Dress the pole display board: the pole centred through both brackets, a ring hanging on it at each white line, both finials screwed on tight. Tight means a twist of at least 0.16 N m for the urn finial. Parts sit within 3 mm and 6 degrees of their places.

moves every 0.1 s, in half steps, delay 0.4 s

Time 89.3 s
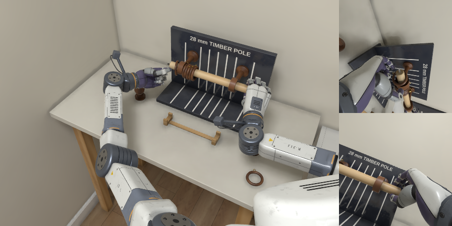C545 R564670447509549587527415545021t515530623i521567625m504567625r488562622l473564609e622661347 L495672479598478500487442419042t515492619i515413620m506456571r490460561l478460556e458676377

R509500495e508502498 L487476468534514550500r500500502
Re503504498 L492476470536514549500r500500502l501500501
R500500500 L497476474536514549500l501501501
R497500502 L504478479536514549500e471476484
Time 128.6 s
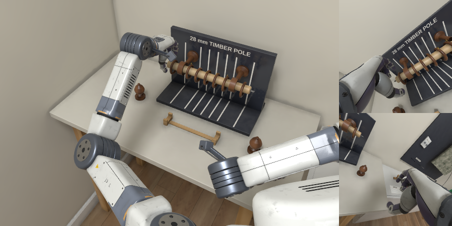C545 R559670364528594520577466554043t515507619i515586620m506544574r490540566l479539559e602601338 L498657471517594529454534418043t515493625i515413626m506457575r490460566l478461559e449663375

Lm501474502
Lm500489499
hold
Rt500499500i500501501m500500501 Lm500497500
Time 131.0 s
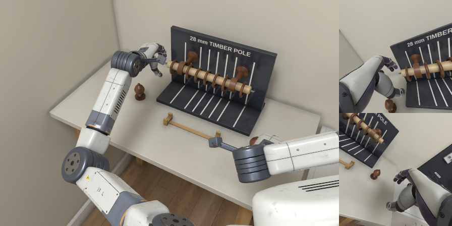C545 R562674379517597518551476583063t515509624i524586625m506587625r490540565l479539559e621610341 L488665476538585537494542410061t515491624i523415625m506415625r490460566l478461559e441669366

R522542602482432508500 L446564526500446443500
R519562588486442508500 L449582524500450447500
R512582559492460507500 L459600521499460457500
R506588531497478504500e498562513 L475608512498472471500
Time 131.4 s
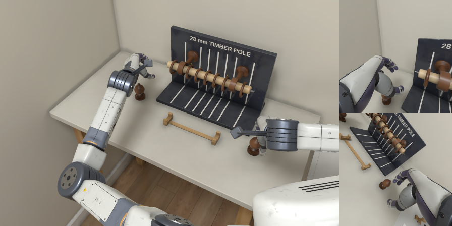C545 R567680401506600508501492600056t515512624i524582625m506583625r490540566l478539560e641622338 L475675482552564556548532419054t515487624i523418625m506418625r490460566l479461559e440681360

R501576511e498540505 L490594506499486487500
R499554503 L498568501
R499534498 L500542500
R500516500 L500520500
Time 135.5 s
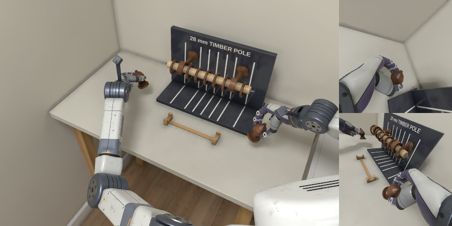C545 R572685417454588504492492599035t515522624i524572625m506572625r490543556l478542550e657645332 L467685487569534564572458445034t515477624i524428625m506428625r490457556l478458551e454690366

R516480512495530557500 L512472498472502445500i499511497
R517482514496530559500t502522494i499489497m500490497 L515474498472502445500
R516484516498530558500t503527493i498486497m500488497 L522474502471500448500i499511498
R517486518498532558500t503528492m500487496 L533474509467500449500
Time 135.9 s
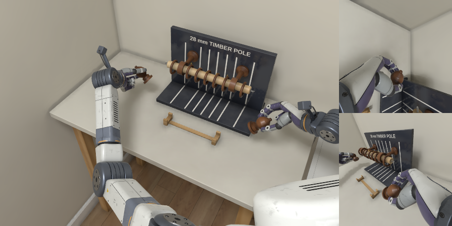C545 R574680419428567514514495599035t515522624i524572625m506572625r490543556l478542550e661653327 L469680486579520558552428454034t516477624i523428625m505428625r490457556l478458551e457685371

R516486528500532557500i498486497 L541478521468500463500
R516486541508530555500t503527492 L542486530474500482500
R513490552515524540500t502525493i499487497m500488496 L534494529485500497500
R506494556521514518500t502523494i499488497m500489497 L524496523490500503500
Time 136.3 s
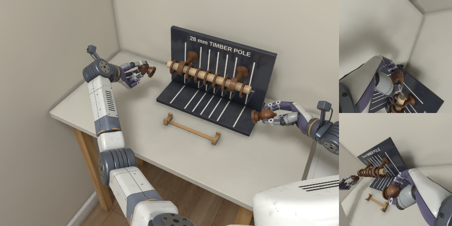C545 R576675422411536530534506594035t515522624i524571625m506572625r490543556l478542550e663668322 L472673486583501555520406471034t515477624i524429625m505428625r490457556l478458551e460678377

R502496549521506500500t502522494m500490497 L511498512t501480495i499510498m501510497
R499498535517502493500t502521495i499489497 L505498504
R499500519t502520495i499490498m500491497
R498500508503500498500 Lt500481495i498509498m500509497
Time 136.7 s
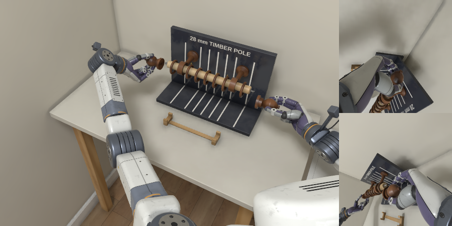C545 R580671432413500549548516586035t515522624i524572625m506572625r490543556l478542550e650692320 L480670491583497555504401489034t516477624i524429625m505428625r490457556l478458551e468665385

R499500503
Lt501482496
hold
hold
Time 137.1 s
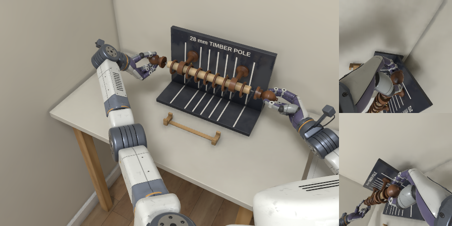C545 R580671438413498550550507587035t515522624i524572625m506572625r490543556l478542550e647692323 L481670492583499556505401490034t515478624i524429625m507428625r490457556l478458551e468664385

hold
R500500500503500501500 L502500499497500499500
R498500501504500500500t502521495i498489497m500490497 L503500501
R497500502505500497500 L504500500495502498500
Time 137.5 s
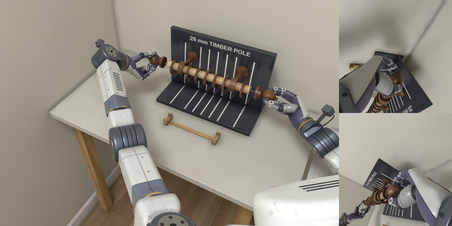C545 R580671438413498550550506587035t515522624i524572625m506572625r490543556l478542550e647692323 L481670492583499556505401490034t515478624i524429625m506428625r490457556l478458551e468664385

R494500501507500496500 L506500499491502500500
R493500504507500496500 L508500498490502503500
R493500504509500495500t502523494i499488498m500489497 L508498498491500505500
R495500503507500496500 L505500497493500504500
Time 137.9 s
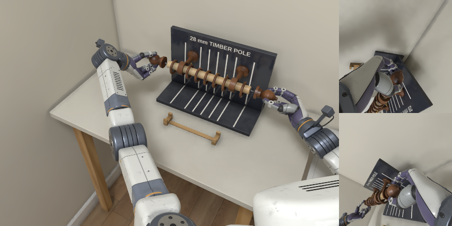C545 R579670438413497550550504587035t515522624i524572625m506572625r490543556l478542550e646692323 L482670492583499555505400492034t515478624i524429625m506428625r490457556l478458551e468662386

R496500500505500497500 L503498498
L502500499498500501500
Rt502521495m500490497 Lt502481496
R500500500t502520495i498489497m500491497
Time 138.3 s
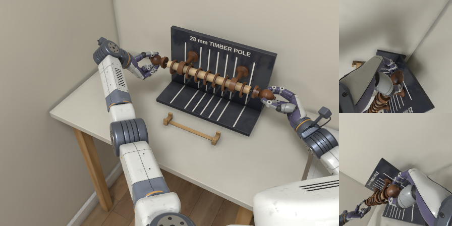C545 R578670439413498550550498587035t515522624i524572625m506572625r490543556l478542550e644693323 L483670492584504555507400498034t515478624i524429625m506428625r490457556l478458551e469659387

hold
Rt502519496i499490498
R498500501t502520495
Rt502522494i499489497 L503498496t502483496i499508498m500509498
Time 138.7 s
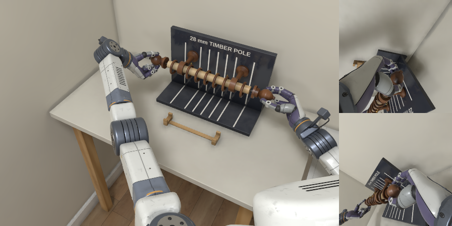C545 R578670439413497550550497587035t515522624i524572625m506572625r490543556l478542550e643694323 L483670492584506555507400499034t515478624i524429625m506428625r490457556l478458551e470659387

R497500504
R497500504 L504500495
hold
R498502501t503524494i498488497m500489497 L503500498
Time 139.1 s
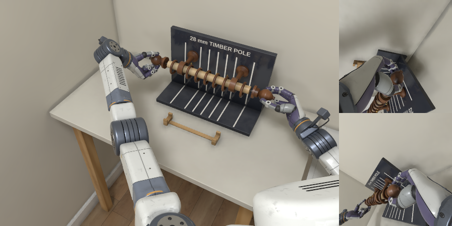C545 R578671439413497550550497587035t515522624i524572625m506572625r490543556l478542550e643694323 L483670492584506555507400499034t515478624i524429625m506428625r490457556l478458551e470659387

hold
Ri498487497
hold
R498502501493500504500 L503500501503500496500
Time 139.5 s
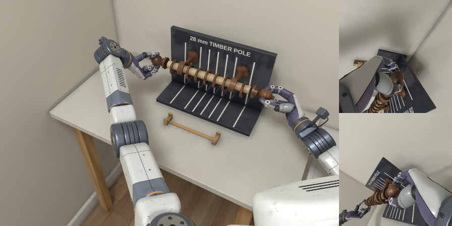C545 R577671440413497550550497587035t515522624i524572625m506572625r490543556l478542550e643694324 L484670491583506555508400499034t515478624i524428625m507428625r490457556l478458551e469661386

R498500501462500521500e517470511 L504504500520500487500
R498500501428500540500e530440522 L504508500539502476500
R497500499406500552500 L504512500552502471500
R496502500399500554500 L504510503553500468500
R497500499399500554500e495434540 L504510503555498467500
R497500499399498554500 L504510503555500467500
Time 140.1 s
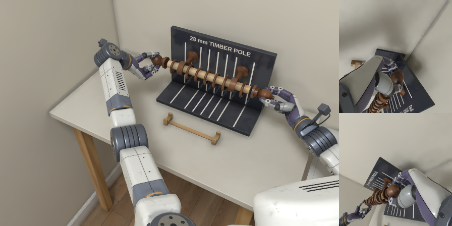C545 R578670440413497550549515586034t515522624i523571625m506571625r490543556l478542550e644692324 L484670491583497555503400491034t515478624i524428625m507428625r490457556l478458551e469664386

R497500499398498555500 L505510504556500469500
R496498500403498552500 L505508504552500471500
R497498499434498534500t502523494i499489498m500491497 L503504505534498479500
R499498498 L500502504515500490500
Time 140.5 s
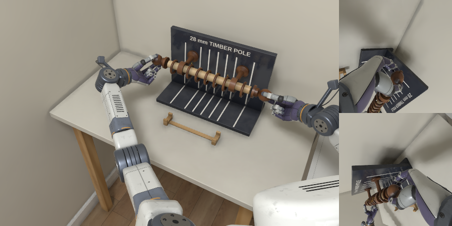C545 R578670440415499552527584547034t515522624i523571625m506571625r490543556l478542550e646676332 L484670491578457545480414452034t515478624i524429625m507428625r490457556l478458551e472683380

R501500497
hold
R502500499t503521494
hold
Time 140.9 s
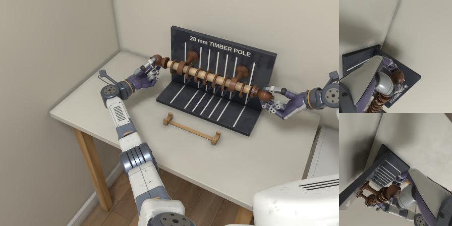C545 R577670440414501552504600504035t514522624i524571625m506572625r490543556l478542550e640670338 L484671491570436532470432433034t515478624i524429625m507428625r490457556l478458551e475681382

hold
R502500499501498502500t501511498i499494499m500495499 L499500498501500502500t502491498i499504499m500504499
R502500499501494502500t499500500i500499500m500499500 L499500498499500503500t501500500i500501500m500501500
Rt500498500i500502500m500502500 Lt500502500i500498500m500498500
R500500500506498499500t500497500i500504500m500503500 L500498500495498503500t500503500i500496500m500496500
R497500502522500490500i500503500 L498496497478494505500m500497500
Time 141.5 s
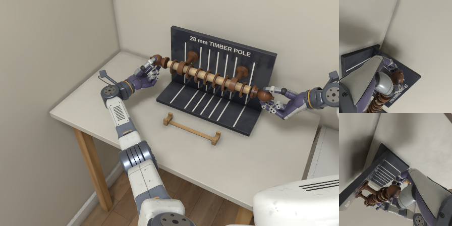C545 R577670439414501551504600504035t515522624i524572625m506572625r490543556l478542550e640670338 L484671491570436532469432433034t515478624i524429625m507428625r490457556l478458551e475681382

R495500503538500479500 L499494494457490510500i500499500
R495500503551500472500r500499502l500499501e524516482 L500492491445488512500t500501500r500501502l500501501
R492500502563500465500r500498506l500498505 L502490492434484516500r500500504l500501504e483508489
R491500505575500458500t501500500r500499504l500498504 L502486492420478524500i500499500r500501505l500501503e480472509
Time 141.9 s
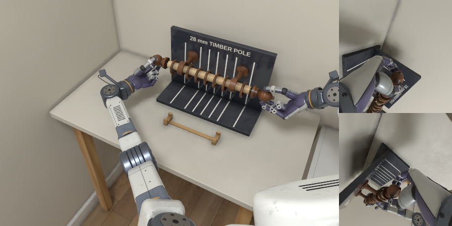C545 R577670440413500549504600508041t514519624i524575626m506575625r490543556l478542550e640671338 L484671492571439534472430434041t515481624i524426625m507425625r490457556l478458551e475682381

R490500506587500451500r500497504l500500504 L505482493411470533500r500503505l501501505
R490500506592500451500r500498504l501499504 L504482495409466539500r500503504l500500503
R489500504585500455500l501499504 L503484498420466542500r500502503l500500503
R491502505573500462500 L503486501434470541500r500500502l500500502
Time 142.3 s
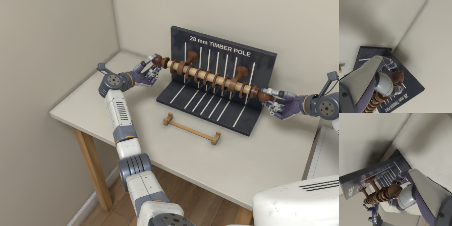C545 R576670440413500549524587543042t514518624i524575626m506575625r490542560l478540553e644674335 L484670491572466560485407465042t515482624i524425625m507424625r490457559l478460554e472688377

R491502505564502467500r500500502l500500502 L504488503442476539500r500500502
R493502504548502476500 L505490502456482529500
R497502502524502486500r500501501 L502492499477490517500r500499501
Ll501501501
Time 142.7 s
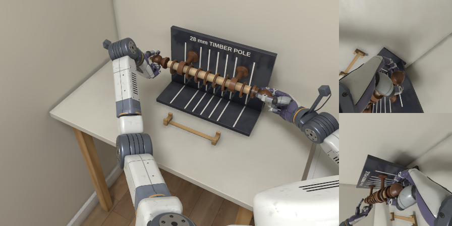C545 R574670441412500548546531583042t515518624i524575626m506575625r490540564l479539559e645685329 L484669491554531578516405526043t515482624i524424625m507424625r490460564l478460558e474666387

hold
hold
hold
hold
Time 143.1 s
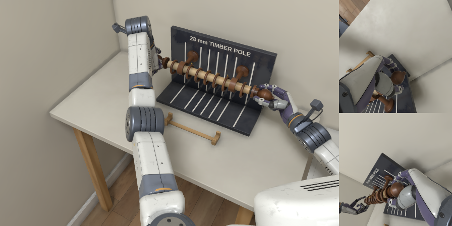C545 R573670442413500549549507587042t515518624i524575626m506575625r490540566l478539560e641690327 L484669491542553574526415546043t515482624i524424625m507424625r490460566l478460559e480651391

L503500501
R503498501 L503500501
hold
hold
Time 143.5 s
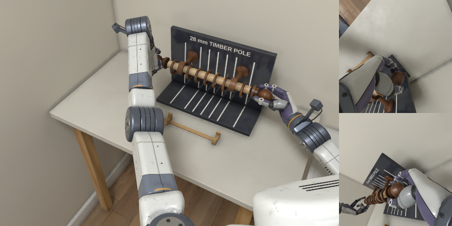C545 R573670442413500549549507587042t515518624i524575626m506575625r490540566l478539560e641690327 L484669491542552574526415546043t515482624i524424625m507424625r490460566l479461560e480651391

hold
hold
Rt500506500i500493500m500494500 L502500499t500495500i500504500m500505500
R500500500497500502500t500503500i499498500m500498500 L503502501503500498500
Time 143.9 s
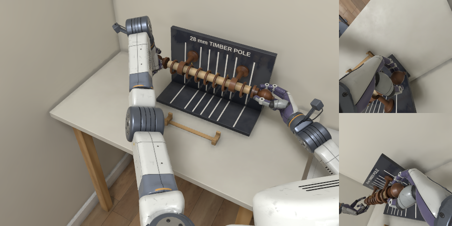C545 R573670442413500549549507587042t515518624i524575626m506575625r490540566l478539560e641690327 L485669491542552574526415546043t515482624i524424625m507424625r490459566l479461560e480651391

R500500500481500511500t501516497i499492498m500493498r500500499l501500498e513480507 L502506499518500488500t500495500i500504500m500505500
R500500500465500519500t500504500i500494500m500495500r500500501l501500500 L499508498534500479500t501494499m500504499
R498500501456500524500t500499500i500496500r500500501 L496510497545500475500t502479494i498510498m499510496r500500498l500500498
R498500501446500530500t500494501i500498501m500497501r500500501l500500501e512454518 L499512498554500470500t503466488i498516496m499516493r500500497
R501502502432500538500t501509498i499497499m500497499r500500499l500500499 L502516499568502462500t503469489m499516494l501500497
R503500501420500545500t502525493i499489497m500490496r500500497l500500498 L502516499580502455500i498517496m500517495r500500497
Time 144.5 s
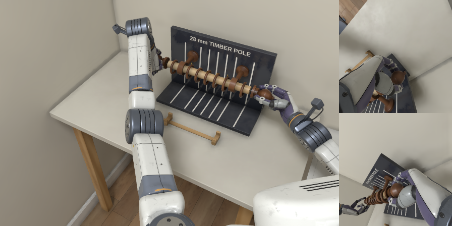C545 R573670442413500549549513586032t515524624i523571625m506571625r490540565l479539559e642689328 L485669491544548576523412542037t515479625i524426625m507427626r490459566l479461560e479656390

R500500500413498549500t504538485i498483494m499484492l501500497 L503520501587502451500t504471490i498516496m500516495r500500497l501499497
R498500501415498545500m499484493r500500497e477452533 L505518504585500451500t503474492i498515497m500515496
R499498503423496543500t504532487i498484495m499484494r500500497l501500497 L506518506578498455500t503477493i498512497m499513496r500500497l500500498
R498498501432498538500t504530488i498486495m500485494r500500497 L504518507569498459500t503480495i498510498m499511497l500500498
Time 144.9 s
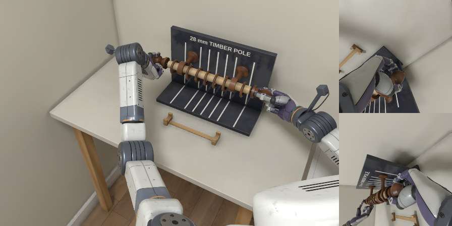C545 R573670442413499550542552574027t515524624i523566625m506566625r490540566l479539560e645681331 L485670491550509586504400508033t514476624i524427625m506428625r490460563l479461557e472681381

R497498499456498527500t504527490i498487496m500486495r500500497l500500498 L504514507547498474500t503483496i498508498m499509497r500499497l500500498
Rt503522492i498491497m500490496r500500497l500500498 Lt503485497i499507499m500508498l500499498
Rt503518495i498493498m500492498l500500498 Lt503486497m500507498
Rt502514496i498494498m500493498r500501498l500501498 Lt502484496r499499499l500499499
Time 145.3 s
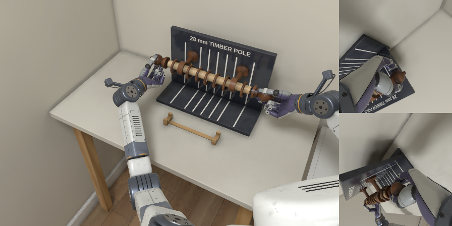C545 R573670442413501550519593531020t515529623i524563624m506565624r490540562l479539556e641672337 L485670490542446573472416454034t514477624i524428625m507428625r490460560l479460554e480703369

Rt502512497i499495499m500494499 Lt502483496i499508499m500508498r499499499l500499499
Rt501511497i499495499m500495499r499501498l500501499 Lt502482495i499509498
Rt502512497i499494498m500493498r499501499l500501499 Lt502480495m500509497r500499499
R499500503t502515496i498493498 Lt502481495
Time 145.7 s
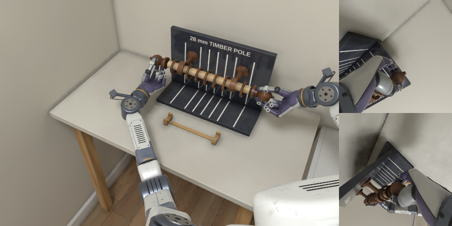C545 R573670442413501549508599512020t515529623i524563625m506566624r490540559l479539553e638669340 L485671491534428560464431437035t515478624i524428625m506428625r490459557l479460552e487705369

R497500504499500503500t502516496i498492498m500492498r500502499l500501499 Lr500499499
Rt502518495m500492497 Lt502480495i498509498
Rm500491497 Lt502479495m500509497
Rt502517495m500492497 Li498510498
hold
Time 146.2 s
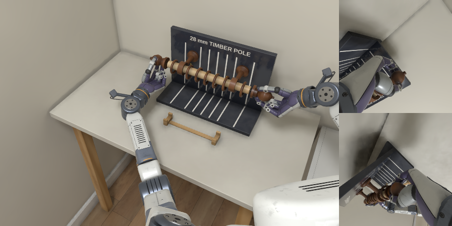C545 R573670442413501549508599512021t515528624i523564625m506565624r490542557l478541551e637669340 L485671491534428560464431438034t515478624i524428625m506429625r490457556l478459551e487705369

Rt501509498i499496499m500496499 Lt501488498i499505499m500505499
R497500499503500501500t500501500i500499500m500499500 Lt500499500i500501500m500501500
Rt500498500i500502500m500502500 Lt500502500i500498500m500498500
Rt500497500i500503500m500504500 L502500499498500501500t500503500i500496500m500496500
R498500501513500495500i500503500 L499496498486500508500m500497500
R498500501538500479500 L495492496462502521500
R500500500561500466500 L493486492441502533500i500501500
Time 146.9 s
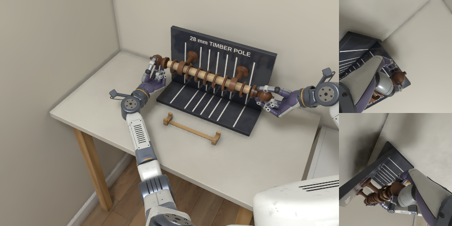C545 R573670442413500549507599512022t515527624i524564625m506565624r490543556l478541551e637669340 L485671491534428560464431438036t515479625i524428625m507428625r490457556l478459551e487705369

R499500498575500458500i500501500r500500501l500500501e535528472 L495484491427500541500i500501500r500501504l500500502
R502502499583500456500r500499501 L497482495418498546500l500501503
R500500500585500455500t500499500i500501500r500499502l500499501 L496482500416498547500r500501503
R499502498583500456500l500500501 L495482503416500547500r500500502l501502503
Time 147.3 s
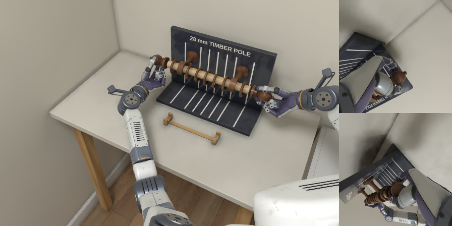C545 R573670443413500549516595528028t515525624i524567625m506569624r490543556l478541551e639671339 L485671491541442570470418450042t515482624i524424625m507425625r490457556l478459551e483704368

R498500497570500461500i500501500r500500502l501499503 L497484502428500540500r500500502l501502503
R499502498556500469500r500500502e494540481 L498486501441500533500
R500500500548502476500l500500503 L504492503451500527500r500500502l500500502
R498502501541502479500r500500502l500500502 L504490503458500523500r500500502
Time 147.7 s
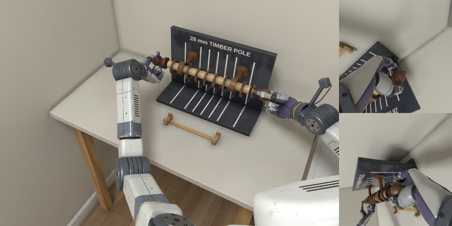C545 R573670442413500549542550576029t515524624i524569625m506569624r490542558l478541552e645680332 L485670491550509586504400508042t515482624i524425625m507425625r490458560l478460554e470681380

R500502500525500488500 L503494501474500515500r500500502l500500502
R500498500m500500501r500500502 Lr500500502
R500500500502500499500l500499501 L500502500l501500502
Rt500499500i500501500r500500502l500500501 Lr500501501
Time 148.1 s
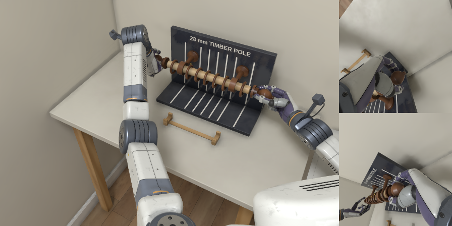C545 R572670442413500549549512587030t515524624i524569625m506570624r490542560l478541556e642688328 L485669491544548576523412542042t515482624i524425625m507425625r490458563l478461557e478656390

Lr500501501
Rr500499501l501500501 Lr500501501
Rt500504501i500497501m501500500r500498503l501499503 Lt500495500i500504500m500505500r500501501
R500500500498500501500r500499503
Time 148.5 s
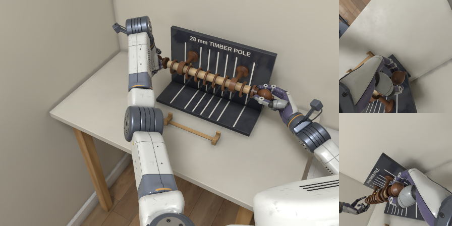C545 R572670442413500549549507587030t515524624i524569625m506570625r490542562l478540557e642689328 L485669490542553574526415546042t515482624i524425625m507425625r490458564l479461559e480651391

R500500500493500504500t500504500i500495500 L500502500507500496500t500498500i499500500m500502500
R500498500477500513500t500505499i499498499m500496499 L500506500523500487500t501488497i499505499m499505498r500500499l500500499
R500498500463500520500t501513496i499495498m499493498r500500497l500500497e517464514 L499510498538500479500t503474492i498512497m499512495r500500497l500500497
R498500501455500525500t501511497l501500497 L498510497544500473500t504466488i498518496m499517494
R498500501444500531500t502511497i499495499r500500497 L499512498555500467500m499516494r500500497l501500497
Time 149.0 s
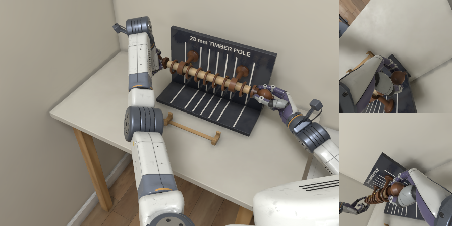C545 R572670442413500549549508587028t515526625i524568626m507570625r490540566l479539560e642689328 L485669491542552574526415546037t515479625i524427625m507427626r490460566l479461560e480651391

R499500503429500537500t503513496i499493498m500493497r500500497l501501497 L502516499570502461500i498518496m500517495r500500497l501499497
R499500503419500543500t503519494i499490498m500491497e498442529 L502518499580502455500t504470490i499517496m500515495
R499500503415498545500i499491497r500500497l500500498 L504520503585502451500t503473492i499515497m500514496r500500497l500500498
R499500503418498546500t503522492i499489497m500490496r500500497l500500498 L505518504583500452500t502477494i499512498m499511497r500499497l500500498
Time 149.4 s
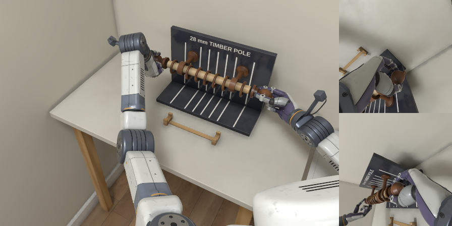C545 R573670442413499549546536581023t514529624i524567625m506568625r490540563l479539557e644684330 L485670491548526584512403523034t514476624i523427625m506428625r490460563l479461557e473669386

R498500501425498542500t503524491i498488497m500488496l500500498 L503518505576498456500t502481495i498509498m499509497l500500498
R498500501434498537500t504525491i498489497r500501497l500501498 L504516507568498462500t501487497i498507499m499506498r500499498l500499498
R497500499456498524500t503524491l500501498 L503512505544498476500t501490498i499505499m500505499
Rt503523492i498490497 L502506503521498488500t502489498r499499499l500499499
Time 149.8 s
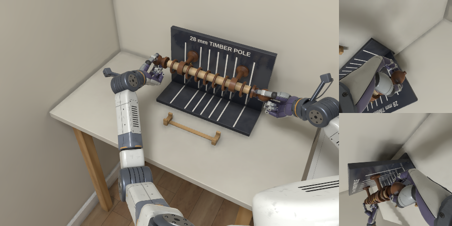C545 R573670442413500550524587542021t515530624i524565624m506567624r490540560l479540554e643672336 L485670490546458578478409464034t515477624i525428625m507429625r490460559l479460554e475700369

R497500499497498504500t502518494i499493498m499491497r499501499l500501499 Lt502485497i499507499m500506498l500499499
Rt502519494l500501499 Lt502483496i499508498m500508497r500499499
Rt502517494r499501499 Lt502483496i499509498r500499499
Rt502516495i499493498m500492497r500502499 Lr500499499
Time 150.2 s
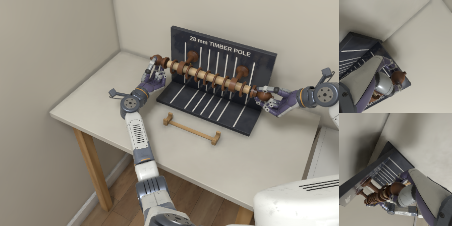C545 R573670442413501550508599512021t515530624i524565625m507567625r490541557l479541552e638669340 L485671491535428561464430438035t514478624i524428625m506428625r490459557l479460552e484705368

Ri499494498 Lt502481495i499509498r500499499
Rt502517495i499493498 L497502499m500508497
Rt501518494i498492498m500491497 Lt502480495
Rt501520493m499490496 Li498510498
Rt501517494i499493498m499491496 Lm500509498
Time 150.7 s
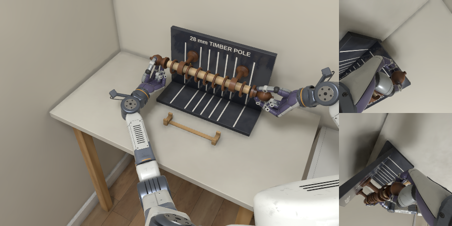C545 R573670442413501549507599512022t515530624i524565624m506567625r490543556l478542551e637668340 L485671491534428560464431437034t514478624i524428625m506429625r490457556l478459551e486705368

Rt501519493i499492498
Rt502521493i499491498m500490496
Rt501512497i499495499m500494498 Lt502489498i500506499m500505499
Rt500501500i500499500m500499500 Lt500499500i500501500m500501500
Rt500498500i500502500m500502500 Lt500502500i500498500m500498500
R498500501503500501500t500498500i500503500m500503500 L498500501498500501500t500503500i500496500m500496500
R498500501515500494500 L497496499486500508500
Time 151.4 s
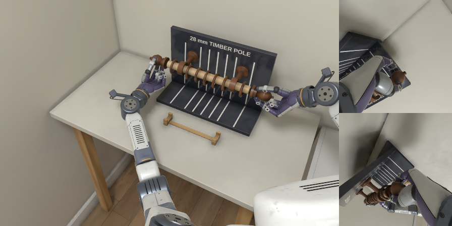C545 R573670442413501549507599512022t515529624i524565625m506567624r490543556l478542551e637668340 L485671491534428560464431438035t514478624i524428625m507428625r490457556l478459551e485705368

R498500501538500481500e524512485 L497492495463500520500i500499500
R500502500558500468500 L496486493444502531500
R502502499573500459500i500499500m500499500 L496482493428502540500
R502502499580502455500 L498484497420500545500t500501500r500501502l500501502
R501502502583502456500 L496482500416498547500l501502502
